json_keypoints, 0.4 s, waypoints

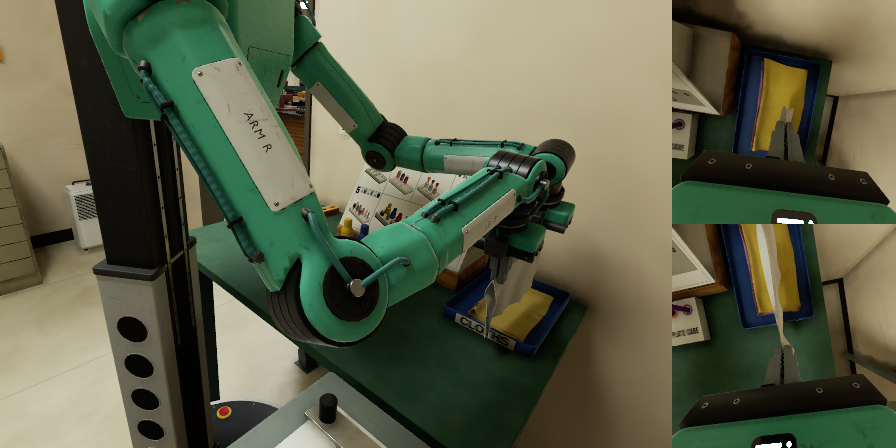R 586 -19 180, 18 24 -95, 80 -61 0, 2. L 702 135 179, 18 25 -95, 80 -60 -1, 2. Base. Camera 336 -645 507, -9 92 -38, 99 12 6
{"right": {"points": [564.5, -47.8, 294.8, 577.3, -11.8, 180.4, 594.9, -25.2, 180.3]}, "left": {"points": [680.7, 105.2, 293.8, 710.5, 128.0, 179.3, 692.9, 141.3, 179.5]}, "base": [0.0, 0.0, 0.000]}

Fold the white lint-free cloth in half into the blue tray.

{"right": {"points": [621.3, -21.1, 284.6, 635.0, 14.7, 170.4, 651.5, 2.3, 170.4]}, "left": {"points": [737.3, 132.0, 293.6, 766.9, 155.7, 179.3, 750.8, 167.7, 179.4]}, "base": [-0.1, 0.0, 0.000]}
